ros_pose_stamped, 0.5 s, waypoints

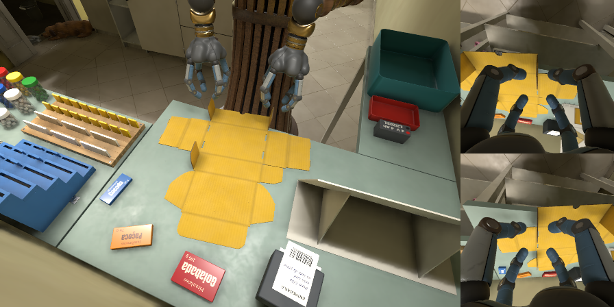R 441 -121 905, 30 13 -95, 61 74 29, 65, tips 0 -42 179, 43 0 179, 0 42 179, -42 0 179. L 423 120 904, 31 -8 -95, -71 64 -29, 64, tips 0 42 179, 42 0 179, 0 -42 179, -42 0 179. Base. Camera 1060 137 1463, -55 -16 -82, -28 96 1
right_pose: {position: {x: 0.4409, y: -0.1205, z: 0.9047}, orientation: {x: 0.345, y: 0.924, z: 0.114, w: 0.120}}
right_gripper: {position: 0.0651}
right_thumb: {thumb_x: 0.0000, thumb_y: -0.0424, thumb_z: 0.1788}
right_index: {index_x: 0.0426, index_y: -0.0002, index_z: 0.1790}
right_middle: {middle_x: 0.0001, middle_y: 0.0423, middle_z: 0.1789}
right_ring: {ring_x: -0.0422, ring_y: 0.0001, ring_z: 0.1792}
left_pose: {position: {x: 0.4227, y: 0.1203, z: 0.9043}, orientation: {x: -0.410, y: 0.897, z: -0.104, w: 0.127}}
left_gripper: {position: 0.0643}
left_thumb: {thumb_x: 0.0000, thumb_y: 0.0418, thumb_z: 0.1788}
left_index: {index_x: 0.0421, index_y: -0.0001, index_z: 0.1788}
left_middle: {middle_x: 0.0002, middle_y: -0.0420, middle_z: 0.1787}
left_ring: {ring_x: -0.0419, ring_y: 0.0001, ring_z: 0.1789}
base: {forward: 0.0000, left: 0.0000, turn_left: 0.000}

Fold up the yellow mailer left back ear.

right_pose: {position: {x: 0.5675, y: -0.0788, z: 0.9140}, orientation: {x: 0.093, y: 0.994, z: 0.050, w: 0.037}}
right_gripper: {position: 0.0650}
right_thumb: {thumb_x: 0.0000, thumb_y: -0.0425, thumb_z: 0.1788}
right_index: {index_x: 0.0425, index_y: -0.0001, index_z: 0.1791}
right_middle: {middle_x: -0.0001, middle_y: 0.0427, middle_z: 0.1791}
right_ring: {ring_x: -0.0424, ring_y: 0.0001, ring_z: 0.1793}
left_pose: {position: {x: 0.5296, y: 0.1436, z: 0.9124}, orientation: {x: -0.621, y: 0.778, z: -0.097, w: -0.002}}
left_gripper: {position: 0.0640}
left_thumb: {thumb_x: 0.0000, thumb_y: 0.0413, thumb_z: 0.1788}
left_index: {index_x: 0.0416, index_y: -0.0002, index_z: 0.1788}
left_middle: {middle_x: 0.0003, middle_y: -0.0422, middle_z: 0.1787}
left_ring: {ring_x: -0.0412, ring_y: 0.0002, ring_z: 0.1789}
base: {forward: 0.0003, left: -0.0001, turn_left: 0.000}
